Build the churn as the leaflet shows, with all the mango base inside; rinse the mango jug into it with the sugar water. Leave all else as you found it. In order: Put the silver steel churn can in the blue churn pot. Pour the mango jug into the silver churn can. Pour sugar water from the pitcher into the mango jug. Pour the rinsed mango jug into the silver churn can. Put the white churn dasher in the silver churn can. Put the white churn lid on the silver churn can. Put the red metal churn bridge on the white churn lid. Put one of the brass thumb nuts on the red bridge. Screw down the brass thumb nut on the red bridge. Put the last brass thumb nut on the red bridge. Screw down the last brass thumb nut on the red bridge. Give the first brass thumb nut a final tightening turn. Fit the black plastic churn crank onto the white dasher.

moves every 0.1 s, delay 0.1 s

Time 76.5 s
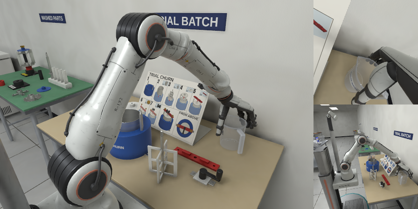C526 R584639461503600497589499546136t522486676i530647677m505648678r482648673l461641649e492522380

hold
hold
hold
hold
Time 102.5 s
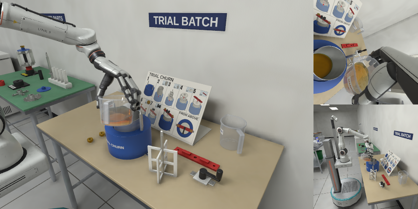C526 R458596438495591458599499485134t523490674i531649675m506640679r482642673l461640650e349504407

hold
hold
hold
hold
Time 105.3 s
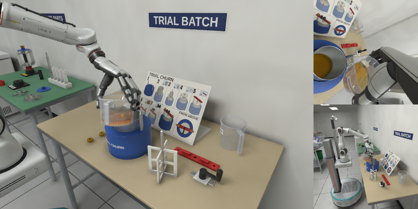C526 R458596438495591458599499485133t522490674i531648675m507641679r482642673l461640650e349504407

hold
hold
hold
hold
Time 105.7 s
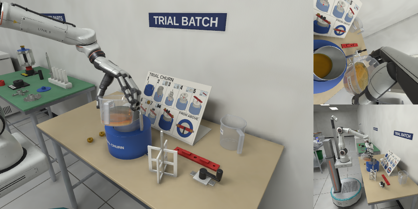C526 R458596438495591458599499485133t522490674i531648675m507641679r482642673l461640650e349504407

hold
hold
hold
hold
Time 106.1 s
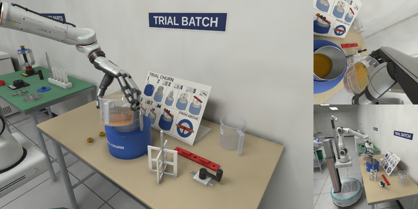C526 R458596438495591458599499485133t522490674i531648675m507641679r482642673l461640650e349504407

hold
hold
Rt498516502
hold
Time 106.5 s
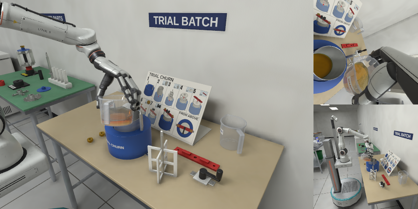C526 R458596438495591458599499485133t522490674i531648675m507641679r482642673l461640650e349504407

hold
hold
hold
hold
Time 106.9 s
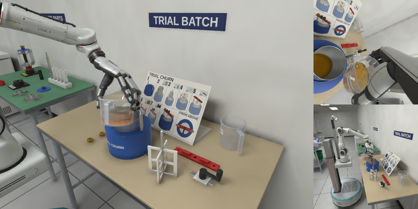C526 R458596438495591458599499485133t524490674i531648675m507641679r482642673l461640650e349504407

hold
hold
hold
R501510502493499501500
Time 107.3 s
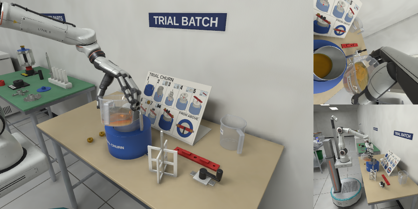C526 R458596438495591458599499485133t524490674i531648675m507641679r482642673l461640650e349504407

R502521503485498502500
R502520505482498503500t495515502i499483505
R502511505482498502500
R502505504482497502500
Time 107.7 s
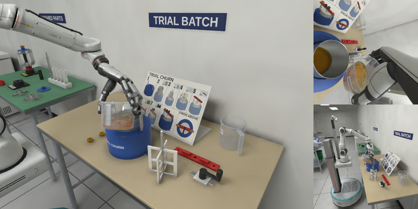C526 R459603439493580440599499488134t524490674i531650675m507641679r482642673l461640650e360506418

R502501504482497503500
R502499503484498502500i498479505
R501499503486498502500
R500499502489498502500
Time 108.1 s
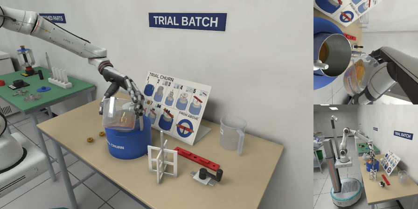C526 R460603439493562422600500491134t524490674i531650675m507641679r482642673l461640650e368509427

R500498502493499501500
R499498500495500500500
R499498501495500500500
R500498501494500500500
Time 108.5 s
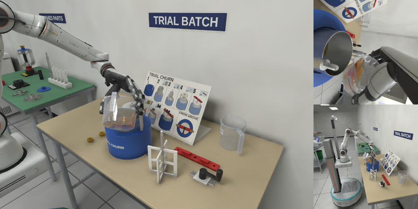C526 R460603440494553415600500492134t524490674i531650675m507641679r482642673l461640650e370511431

R500498501494500501500
R500498501494500501500
R499498501495500500500
R499498501495500500500
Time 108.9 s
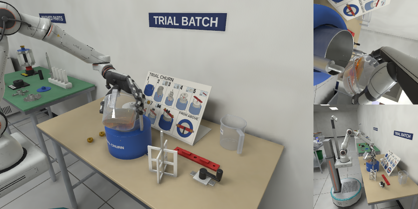C526 R460602440493545411600500492134t524490674i531650675m507641679r482642673l461640650e372512434

R499498501494500500500
R500498501494500500500
R500499501495500501500
R499498501494500501500
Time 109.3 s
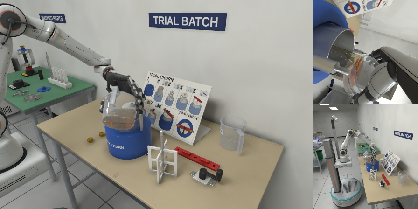C526 R460602441493538408600500492134t524490674i531650675m507641679r482642673l461640650e375514437

R499498501494500500500
R500499502494500500500
R500499501495500500500
R499499501495500501500
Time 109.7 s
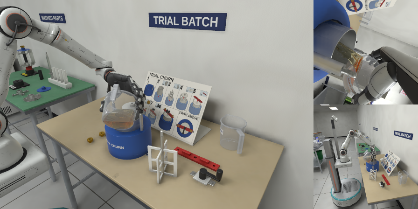C526 R461601442493530405600500492134t524490674i531650675m507641679r482642673l461640650e377517441

R499498501494500501500
R499498501494500500500
R500499501495500500500
R499499502495500501500
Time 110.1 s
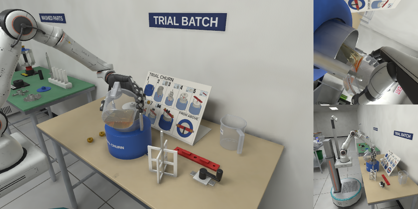C526 R460601442493522403600500492134t524490674i531650675m507641679r482642673l461640650e379519444

R500499502494500501500
R500499501494500500500
R499499501494500500500
R499499502494500501500
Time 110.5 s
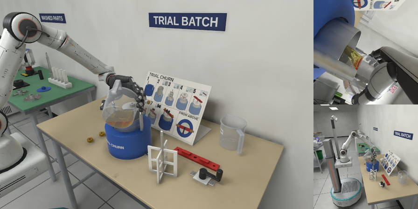C526 R461600443493514401600500492134t523490674i531650675m507641679r482642673l461640650e381522447

R500498502493500500500
R500497502492500500500
R500497502492500501500
R500497502492500501500
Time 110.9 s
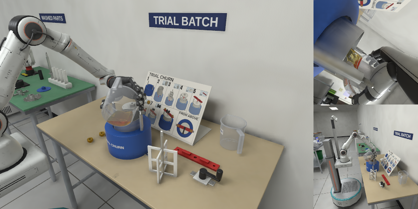C526 R461599444493504400600500493134t523490674i531650675m507641679r482642673l461640650e383525450

R500498502492500501500
R499495503492500500500
R499493503492500500500
R500492502492500501500
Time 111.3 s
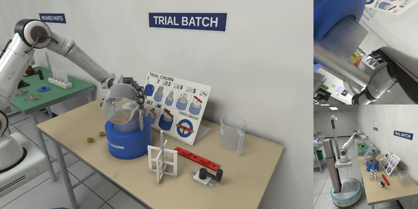C526 R461597446493492401600499493134t523490674i531650675m507641679r482642673l461640650e384528453

R500493502492500501500
R500494502492500500500
R500495503492500500500
R500495503492500501500
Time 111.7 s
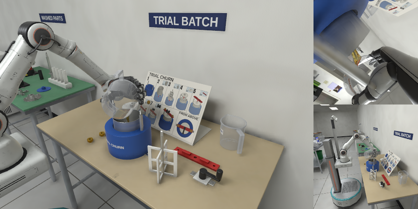C526 R461594447493480402600499493134t523490674i531649675m506641679r482642673l461640650e386530455

R499494503492500501500
R499493502493500500500
R500494502493500500500
R500496501
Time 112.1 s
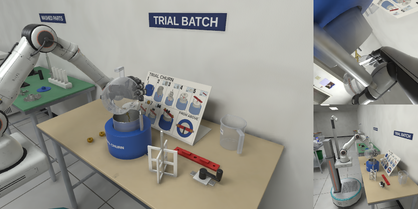C526 R461591449493470405600499493134t523490674i531649675m506641679r482642673l461640650e387532457

R500498500498501500500
hold
hold
hold
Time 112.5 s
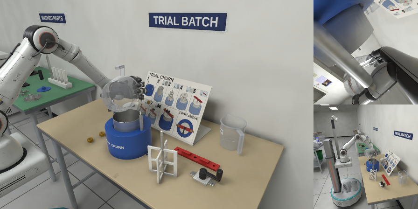C526 R461590450492467406600499492134t522490674i531649675m506641679r482642673l461640650e388533457

hold
hold
hold
hold
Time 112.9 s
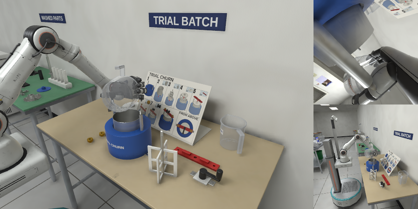C526 R461590450492467406600499492134t522490674i531649675m506641679r482642673l461640650e388533457

hold
R499499499
hold
hold
